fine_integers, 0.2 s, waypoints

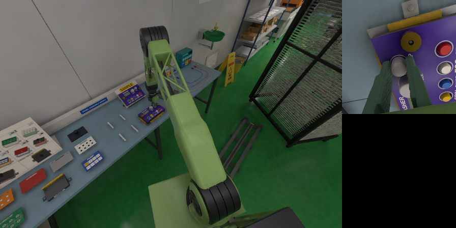R 909 57 38, 1 0 -100, -87 -49 -1, 23. Base. Camera 12 171 935, 63 -20 -75, -30 -95 0
90903,5668,3829,-27127,15788,-101,2270,0,0,0

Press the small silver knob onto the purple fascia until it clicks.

90908,5663,2363,-27130,15789,-1,1192,6,-6,0
